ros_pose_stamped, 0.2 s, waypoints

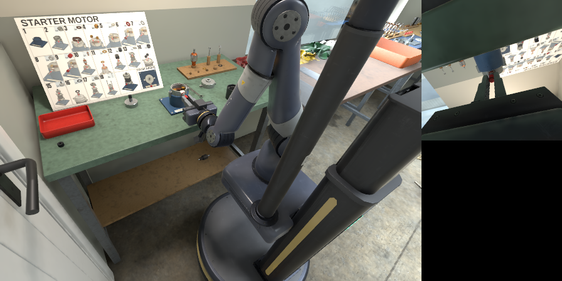R 377 212 915, 100 1 0, -1 100 1, 13. Base. Camera -227 519 1353, 59 -43 -69, -51 -85 9
pose: {position: {x: 0.3766, y: 0.2116, z: 0.9152}, orientation: {x: -0.002, y: 0.707, z: 0.008, w: 0.707}}
gripper: {position: 0.0129}
base: {forward: 0.0000, left: 0.0000, turn_left: 0.000}

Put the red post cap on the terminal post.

pose: {position: {x: 0.3800, y: 0.2115, z: 0.9158}, orientation: {x: -0.002, y: 0.708, z: 0.007, w: 0.707}}
gripper: {position: 0.0085}
